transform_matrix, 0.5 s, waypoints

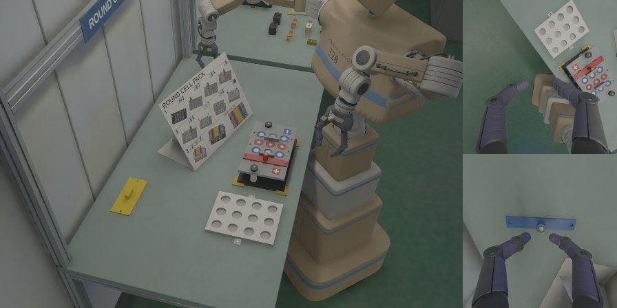R 332 -626 73, 0 0 -100, -65 76 0, 30, tips 0 -24 146, 0 23 146. L 359 259 337, 25 0 -97, 20 -98 5, 38, tips 0 28 146, 0 -27 146. Base. Camera 1124 1054 1369, -34 -62 -71, -88 47 0
right matrix: -0.763 -0.646 0.004 0.332 -0.646 0.764 0.002 -0.626 -0.004 -0.001 -1.000 0.073; gripper: 0.030; thumb: 0.000 -0.024 0.146; index: 0.000 0.023 0.146
left matrix: 0.949 0.199 0.245 0.359 0.206 -0.979 -0.004 0.259 0.239 0.054 -0.969 0.337; gripper: 0.038; thumb: 0.000 0.028 0.146; index: 0.000 -0.027 0.146
base: 0.000 0.000 0.000

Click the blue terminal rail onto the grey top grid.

right matrix: -0.769 -0.640 -0.005 0.328 -0.640 0.769 -0.001 -0.626 0.005 0.003 -1.000 0.031; gripper: 0.031; thumb: 0.000 -0.023 0.146
left matrix: 0.949 0.199 0.245 0.359 0.206 -0.979 -0.003 0.259 0.239 0.054 -0.969 0.337; index: 0.000 -0.028 0.146
